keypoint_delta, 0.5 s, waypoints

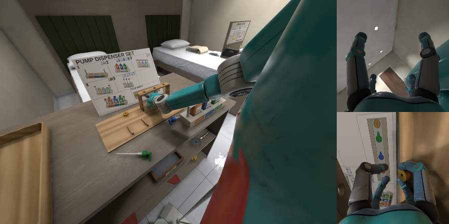R -111 393 572, -45 40 80, -47 66 -59, 33, tips 0 -22 121, 24 0 121, 0 24 121, -19 0 120. L -185 -280 -72, 81 -57 -12, -3 17 -98, 126, tips 0 73 123, 73 0 123, 0 -73 123, -73 0 123. Base. Head -52 41. Camera 1211, 0 66 75, 100 0 0

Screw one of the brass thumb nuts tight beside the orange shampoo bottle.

R500500500502495503497503496t500497502i503500503m500503502r493500503 L500500500 B500500500 E501500
